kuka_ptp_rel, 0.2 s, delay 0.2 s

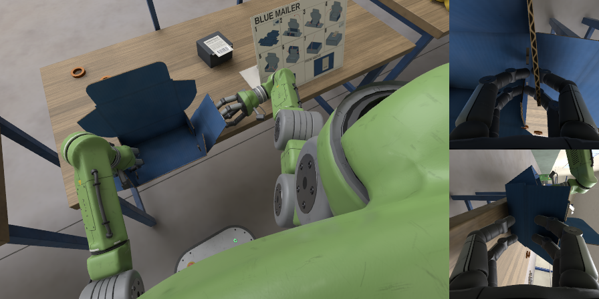R joints 34 8 63 1 129 -153 -53, 480 -223 871, 3 97 -25, 1 25 97, 31, tips 18 -22 146, 18 25 146, -18 21 146, -18 -20 146. L joints -12 -30 66 76 42 -116 -41, 485 100 830, 28 -11 -95, 6 99 -10, 2, tips 19 19 147, 18 1 137, -18 -8 143, -18 6 142. Torso joints 662. Base. Camera 86 -31 1489, 40 -22 -89, -48 -88 0

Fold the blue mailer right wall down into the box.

R: PTP_REL {A1 -1.95, A2 -0.95, A3 -0.90, A4 0.31, A5 1.52, A6 2.05, A7 -1.44}
R: GRIP(34.0)
L: PTP_REL {A1 -1.04, A2 -0.53, A3 -1.40, A4 1.18, A5 -2.84, A6 2.98, A7 -0.80}
L: GRIP(0.0)
